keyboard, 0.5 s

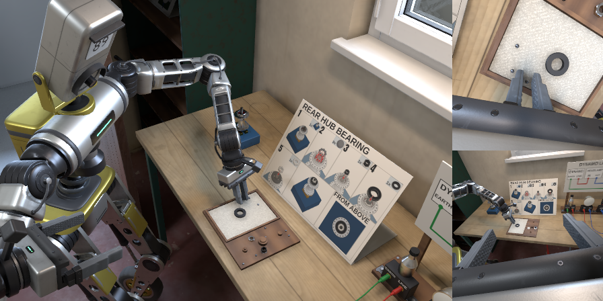R -222 578 452, 69 26 67, 71 -10 -70, 110. L 48 993 924, 20 96 -21, -73 0 -68, 15. Base. Camera 1019, 0 65 76, 100 0 0

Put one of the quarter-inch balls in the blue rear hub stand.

L> r3 q1 x15
